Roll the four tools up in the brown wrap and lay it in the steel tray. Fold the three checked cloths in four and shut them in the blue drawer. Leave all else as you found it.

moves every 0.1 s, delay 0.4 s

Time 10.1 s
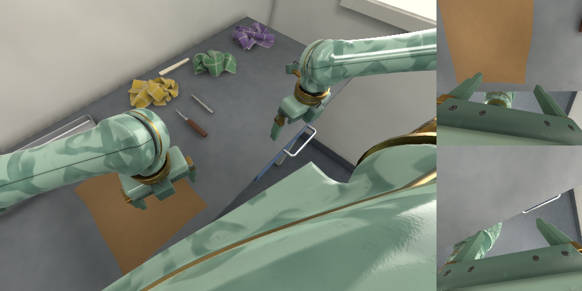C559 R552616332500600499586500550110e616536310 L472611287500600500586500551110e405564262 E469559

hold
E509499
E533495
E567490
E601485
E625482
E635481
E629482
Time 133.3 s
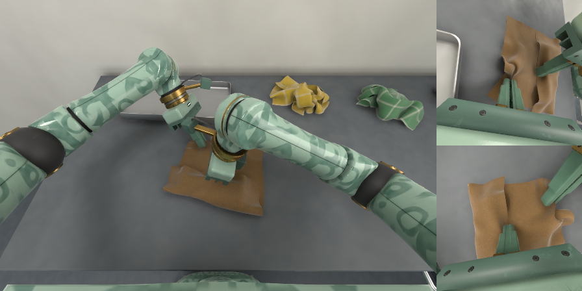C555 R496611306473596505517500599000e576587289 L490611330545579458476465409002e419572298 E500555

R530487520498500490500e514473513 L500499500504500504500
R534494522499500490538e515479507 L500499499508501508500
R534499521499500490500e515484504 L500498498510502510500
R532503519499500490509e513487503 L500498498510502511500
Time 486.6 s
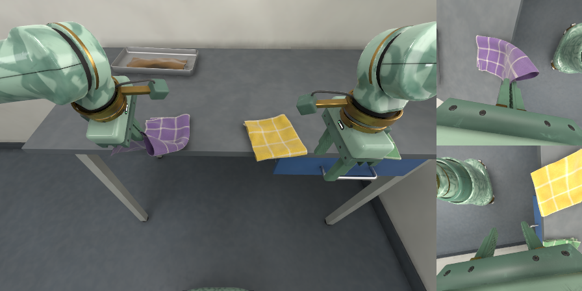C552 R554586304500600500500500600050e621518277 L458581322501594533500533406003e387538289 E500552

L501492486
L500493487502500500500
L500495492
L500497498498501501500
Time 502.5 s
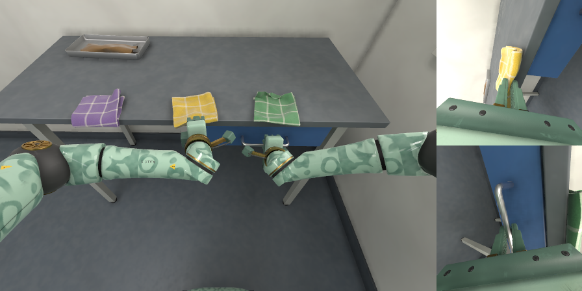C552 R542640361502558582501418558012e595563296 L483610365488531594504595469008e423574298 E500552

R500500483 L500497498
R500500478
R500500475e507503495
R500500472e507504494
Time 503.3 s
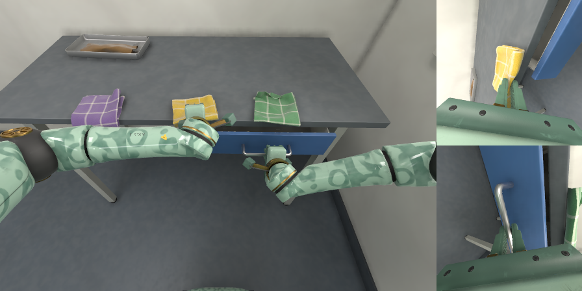C552 R542640349502557582501418557012e599565293 L483606363489553584506585447008e420568300 E500552

R500500470e506509490
R500500469e506509490
R500501469e505510490
R500500469500499500500e505511490
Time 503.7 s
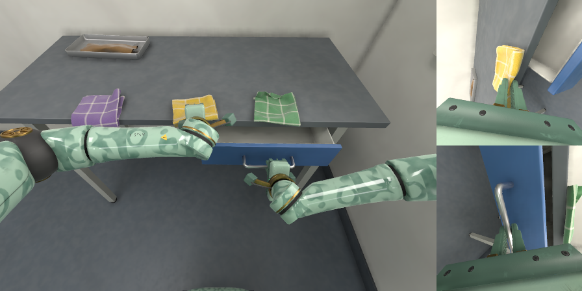C552 R542639337502557582501418557012e602568289 L483606363489553584506585448008e420568300 E500552

R500501470e504511489
R500501472e504511489
R500501475e503509490
R500501479e502507492
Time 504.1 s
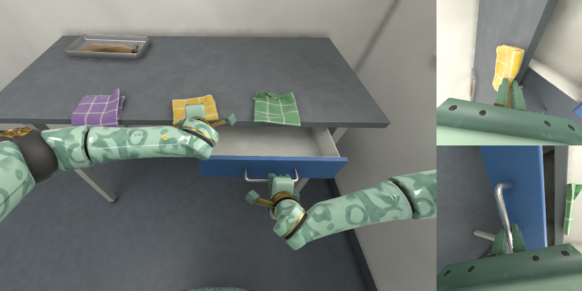C552 R542639325502557582501418557012e604572285 L483606363489553584507585448008e420568300 E500552

R501501485
R501501492
hold
R501501499
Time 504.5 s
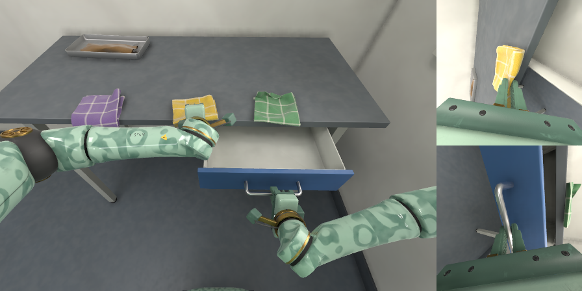C552 R542639314502557582501418557012e606577281 L483606363489553584507585448008e420568300 E500552

hold
R501501498
R501501493
R501501487
R501501483
R501501482
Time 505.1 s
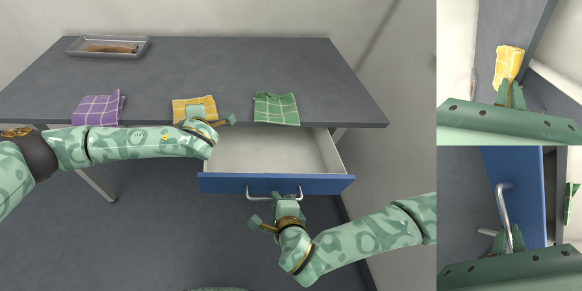C552 R542639311501557582501418557012e606578279 L483607363489553584507585448008e420568300 E500552

R501501483
R501501483e500506495
R501501483
R501501484
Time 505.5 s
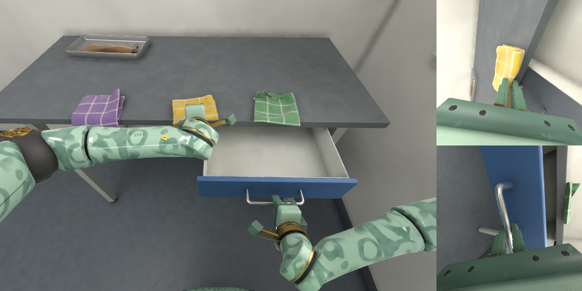C552 R542639307501557582501418557012e607580277 L483607363489553584507585448008e420568300 E500552

R501501486
R501501487
R501502488
R501502489
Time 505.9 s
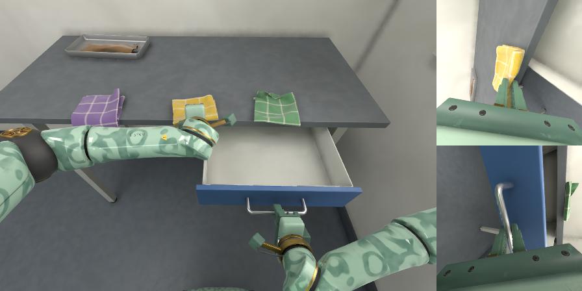C552 R541639300501557582501418557012e607583274 L484606363489553584507585448008e420568300 E500552

R501502489
R501502491
R501502494
hold
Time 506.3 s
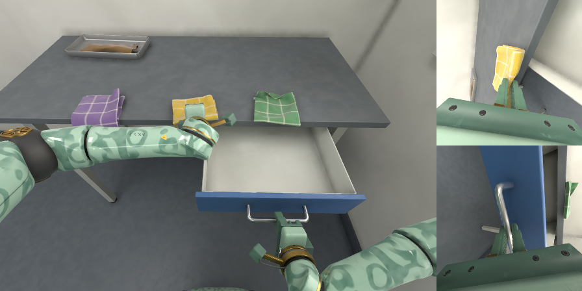C552 R541639296501557582501418557012e607586271 L483606363489553584507585448008e420568300 E500552

hold
hold
R501502499499500499516
hold
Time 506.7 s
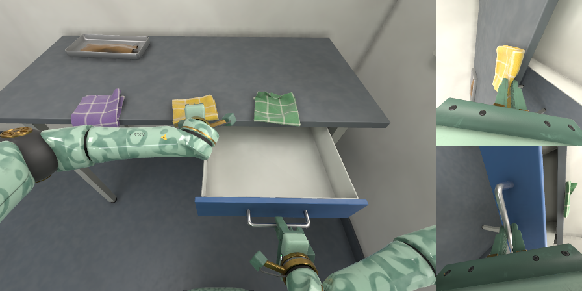C552 R541639292501557582501418557012e607587269 L483606363489553584507585448008e420568300 E500552

hold
hold
R500499500499500500500
R500499500497500500500
R500500499493500501504e501493507
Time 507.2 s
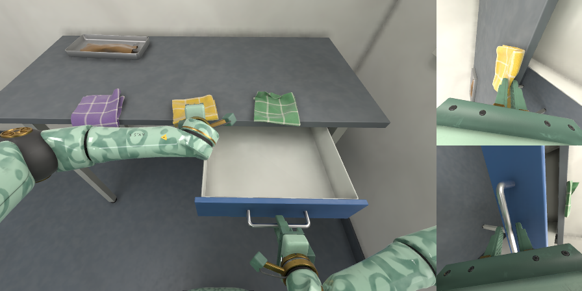C552 R541640292502557582501418557028e607587269 L483606363489553584506585448008e420568300 E500552

R499500498488500501500
R499500497484500500500
R499499496483500500500
R500498496483500500500
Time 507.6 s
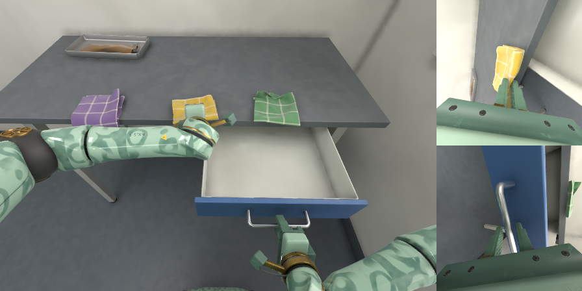C552 R541639292502560580501420560030e607587269 L483606363489553584506585448008e420568300 E500552

R500497496483500500500e505483511
R500496496483500501500e503481512
R500495496483500501500
R501493496483500500500
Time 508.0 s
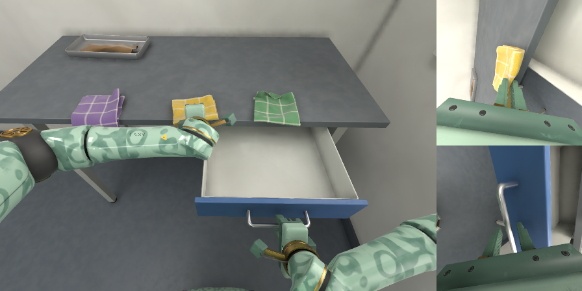C552 R541639291501576565501435576032e609582272 L483606363489553584506585448008e420568300 E500552

R501491496483500500500
R501487496483500500500
R501482496483501500500
R500474498483501501500
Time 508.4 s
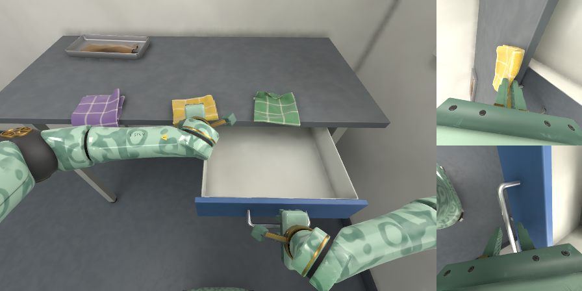C552 R541638289501589545501455589032e611575277 L483606363489553584506585448008e420568300 E500552

R500464500483500501500
R500461505486500500496
R501466513490500500500
R501474523496500500500
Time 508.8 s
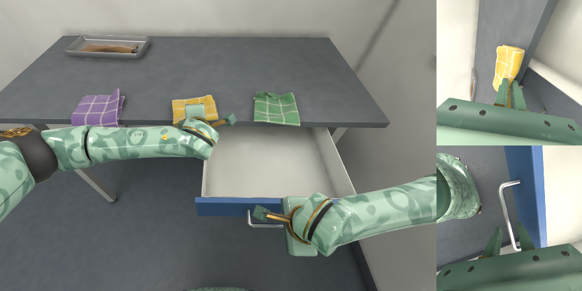C552 R542632288501598522502478598032e613567281 L483606363489553584506585448008e420568300 E500552

R502481533502500500500
R502485540508500500496
R502488544512501499500
R501489546514502499500
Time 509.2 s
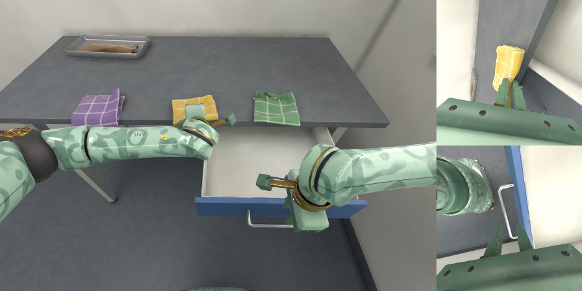C552 R542617291500600505502495600028e614554285 L483606363489553584507585448008e420568300 E500552

R501489548515502499500
R501490549515502500496
R501490551515502500500
R501490551516501499500
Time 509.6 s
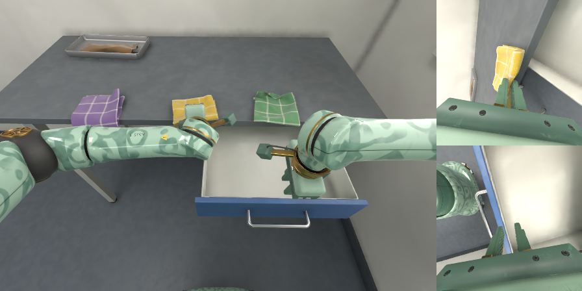C552 R543612308501599516502484599024e614550286 L483606363489553584506585448008e420568300 E500552

R501490551516501499500
R501490551516501499496
R500491551515502499500
R500492550515502499500
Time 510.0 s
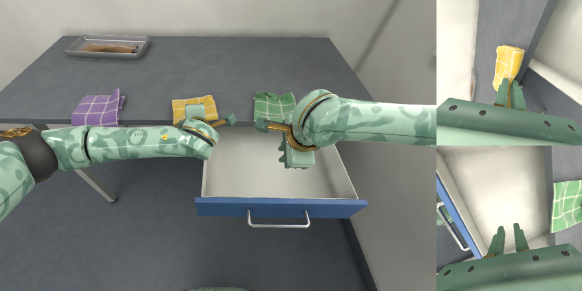C552 R543608329502593536505464593020e612549288 L483606363489553584506585448008e420568300 E500552

R500493548514502499500
R501496545513501499500
R501499541512501499500
R500501535510501499500e488504507
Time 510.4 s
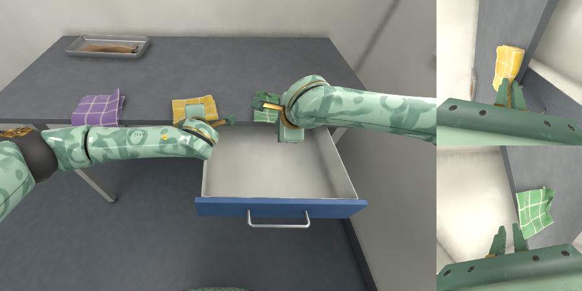C552 R543604350504584554506446584016e608551291 L483606363489553584506585448008e420568300 E500552

R499502528507500500500
R499502519504500500500
hold
R500500501
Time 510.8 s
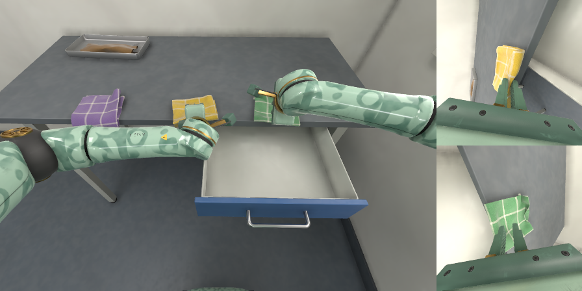C552 R544603369507574567507433574016e603554294 L483606363489553584506585448008e420568300 E500552

hold
hold
hold
R502506504500500500484
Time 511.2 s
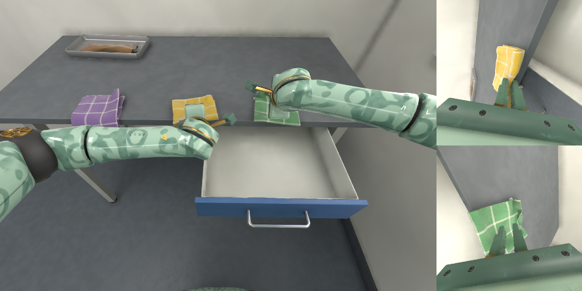C552 R543604375507571570507429570016e600555296 L483606363489553584506585448008e420568300 E500552

R504511509
R504511513
R504506515
R503503516
R503502516
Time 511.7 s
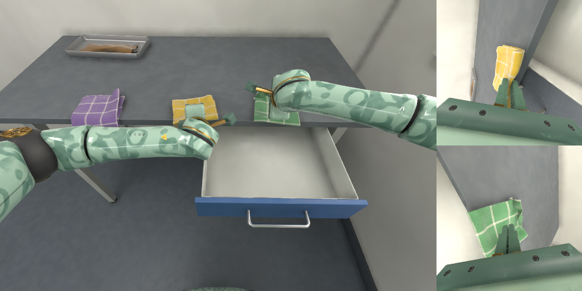C552 R544605377507571570507429570000e599555296 L483606363489553584507585448008e420568300 E500552

R502502517
R503502517
R502503516
R502505516
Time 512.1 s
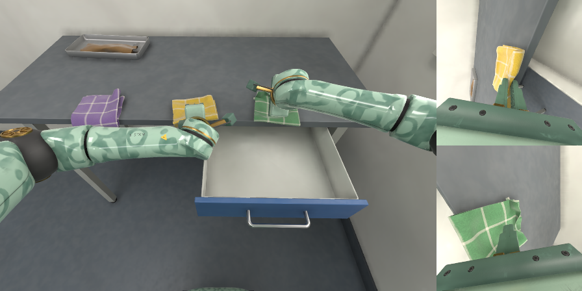C552 R546608383507571570507429571000e597556297 L483606363489553584506585448008e420568300 E500552

R501506515
R501506512
R500504508
R500502505
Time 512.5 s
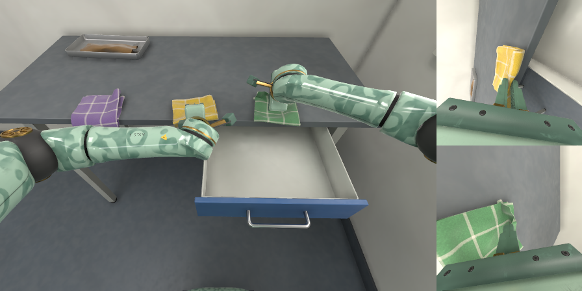C552 R547610390507571570507429571000e592557299 L483606363489553584506585448008e420568300 E500552

hold
R500498500
R500491498
R500483496
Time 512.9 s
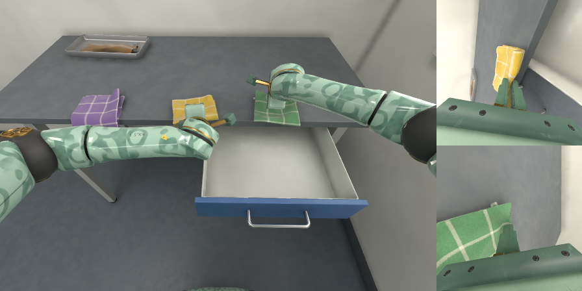C552 R547612395507571570507429570000e588558301 L483606363489553584506585448008e420568300 E500552

R500475487
R500473480e519485495
R501481484
hold
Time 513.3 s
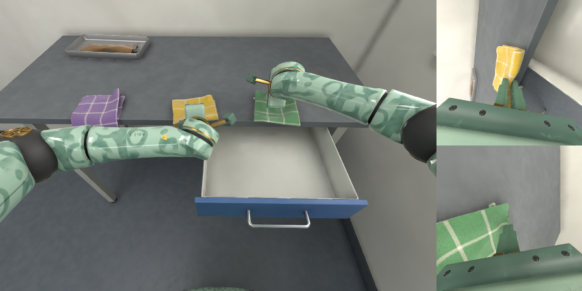C552 R547610395507571570507429570000e588557301 L483606363489553584506585448008e420568300 E500552

R500500499
hold
hold
R500498487505500499500
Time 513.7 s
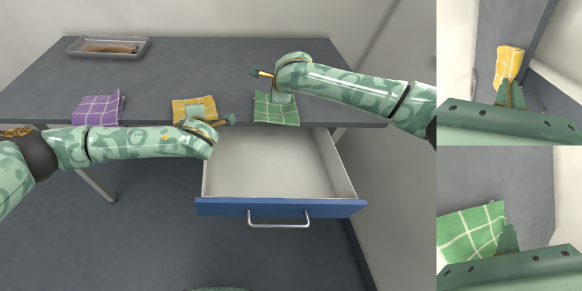C552 R547602390507570571507429570000e594553300 L483606363489553584506585448008e420568300 E500552

R500498475510501499512
R500499466514501498500
R500499464515501498523
R500500463515501498500
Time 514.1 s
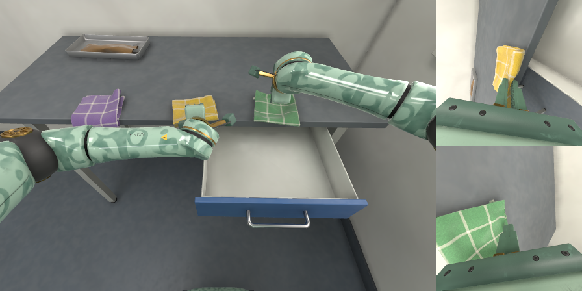C552 R547602389507570571507429570000e594553300 L483607363489553584506585448008e420568300 E500552

R500502464515501498515
R499507465515501498500
R499512467515501498505e505523486
R500517473514501499500
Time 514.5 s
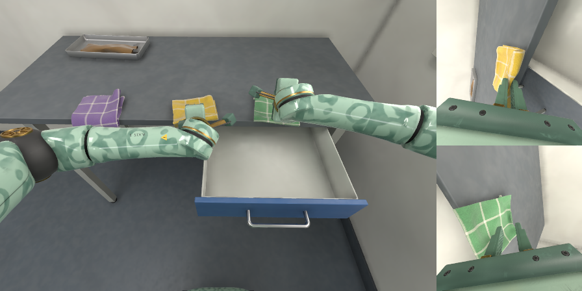C552 R547601376509555583506417555026e602558294 L483607363489553584506585448008e420568300 E500552

R500520480512501499500
R500522488508501499500
R500521495
R500513499
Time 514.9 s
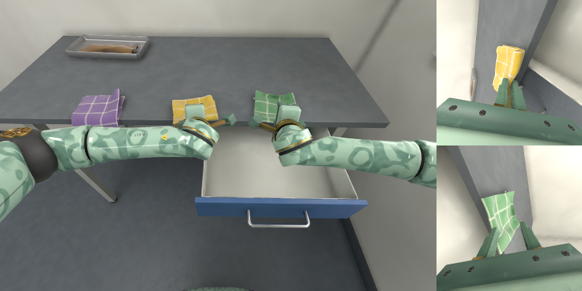C552 R546605362511537592504407537046e607566287 L483606363489553584506585448008e420568300 E500552

hold
R500500499
hold
hold
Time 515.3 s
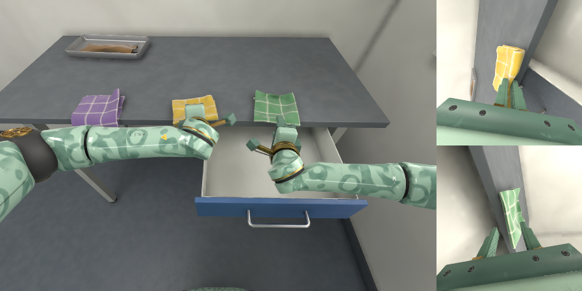C552 R547613358513528595504404528046e605574283 L483606363489553584507585448008e420568300 E500552

hold
R501500508501500500500
R502501516
R502503520e494494509
R502504517
R501506512
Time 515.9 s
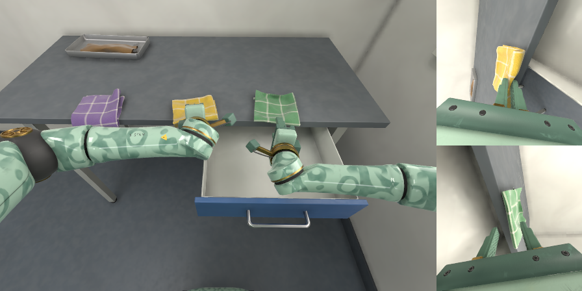C552 R547614358512528595504404528046e605574283 L483606363489553584506585448008e420568300 E500552

R501509507
R501510503
R500510500
R499506497
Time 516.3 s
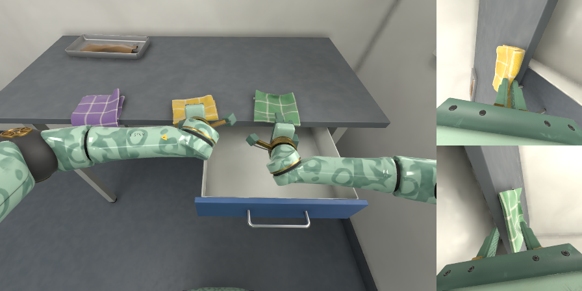C552 R547615365513527595503404527046e603573286 L483606363489553584506585448008e420568300 E500552

R499502495500500500497
R500499494
R500498494500500500489
R500495496
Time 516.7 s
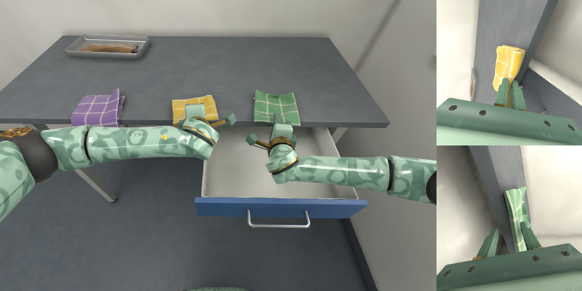C552 R548619367513527595504404527046e601574286 L483606363489553584506585448008e420568300 E500552

R499494498499500500486
R500491501
R500492502500500500491
R500492502500500500491
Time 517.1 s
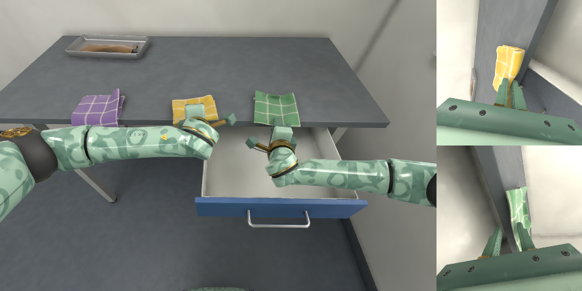C552 R547619365512527595504404527032e602575286 L483606363489553584506585448008e420568300 E500552

R501494501500500500495
hold
R500498500
hold
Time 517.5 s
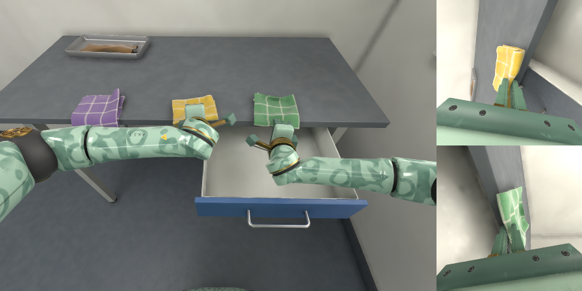C552 R547616365512528595504404527009e603574286 L483606363489553584506585448008e420568300 E500552

hold
hold
R505497496497499500500
R510495493495498501500e514486497
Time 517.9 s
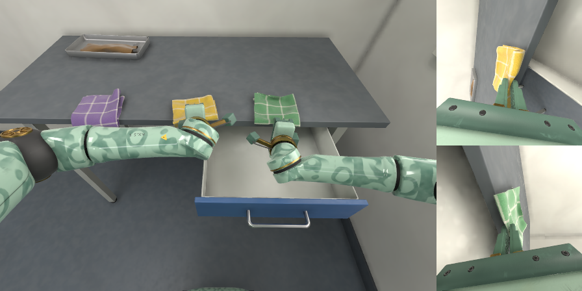C552 R548615365512528595504404528005e603573286 L483606363489553584506585448008e420568300 E500552

R517494492493497501500
R523495492493497501500
R527496491493496501500
R529498490493496500500
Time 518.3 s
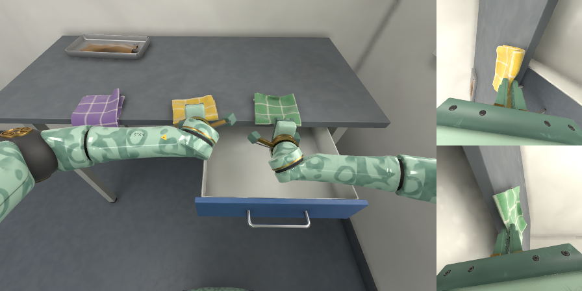C552 R549614364512530595504405530005e604572285 L483606363489553584507585448008e420568300 E500552

R528500489493496500500
R526503489493497500500
R521506489493497501500
R516509489492497501500
